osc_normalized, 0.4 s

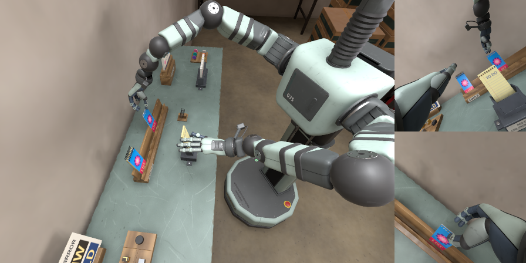R 635 -323 166, -7 34 -94, 84 -49 -24, 26, tips 13 20 104, 20 58 105, 5 58 105, -8 34 55. L 493 -41 158, 34 -43 -83, -83 28 -49, 25, tips 47 -87 62, 22 -120 81, 3 -129 86, -15 -122 82. Base. Camera 648 300 758, -24 -55 -80, -92 40 0

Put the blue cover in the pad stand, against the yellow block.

[-0.019, 0.005, -0.119, 0.000, 0.000, 0.000, 0.65, 0.001, 0.028, 0.000, 0.000, -0.042, 0.000, 0.000, -0.045, 0.000, 0.000, 0.000, 0.000, 0.000, 0.000, 0.000, 0.000, 0.000, 0.000, 0.39, 0.000, 0.000, 0.000, 0.000, 0.000, 0.000, 0.000, 0.000, 0.000, 0.000, 0.000, 0.000, 0.000, 0.000, 0.000]
